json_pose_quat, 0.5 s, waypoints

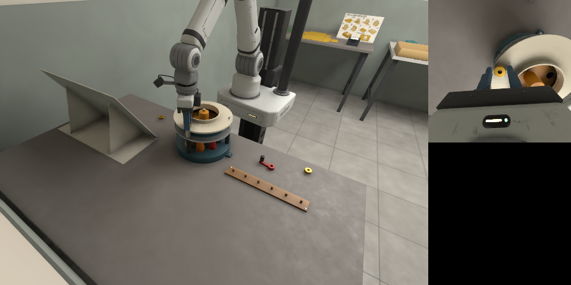R 549 39 167, 0 0 -100, -81 -58 0, 34. Base. Camera 993 458 578, -64 -44 -63, -59 80 5
{"arm": {"position": [0.549, 0.039, 0.167], "rotation": [0.001, 0.889, -0.458, 0.002], "gripper": 0.034}, "base": [0.000, 0.000, 0.000]}

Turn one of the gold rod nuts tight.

{"arm": {"position": [0.549, 0.038, 0.166], "rotation": [0.000, 0.996, 0.090, 0.002]}}
